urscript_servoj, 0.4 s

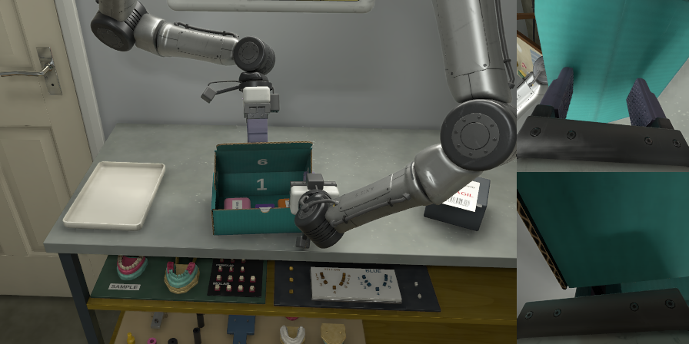R joints -38 16 -51 82 -128 -65 133, 68 -87 100, 98 8 -16, -7 100 2, 2. L joints 41 22 -110 122 62 -74 22, 72 28 202, -55 -6 -83, 83 8 -55, 68. Torso joints 725. Base. Camera -780 -22 704, 82 5 -57, 5 -100 0
servoj([-0.6690, 0.2830, -0.8888, 1.4321, -2.2263, -1.1280, 2.3176]) # right
rq_move(249) # right
servoj([0.7117, 0.3818, -1.9233, 2.1378, 1.0807, -1.2905, 0.3758]) # left
rq_move(71) # left
set_torso([0.725])
set_base([0.000, 0.000, 0.0000])

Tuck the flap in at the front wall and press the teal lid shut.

servoj([-0.6709, 0.2838, -0.8877, 1.4377, -2.2199, -1.1202, 2.3174]) # right
rq_move(255) # right
servoj([0.6666, 0.3497, -1.9880, 2.1300, 0.8618, -1.3310, 0.4704]) # left
rq_move(93) # left
set_base([0.000, 0.000, -0.0003])
